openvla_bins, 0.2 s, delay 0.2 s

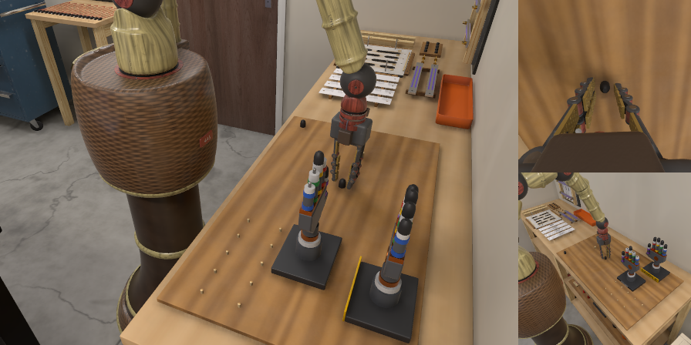R 231 11 1089, 0 81 59, -85 -30 42, 34. Base. Camera 693, 0 -81 -58

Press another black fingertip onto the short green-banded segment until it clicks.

127 128 128 128 128 128 66 128 128 128
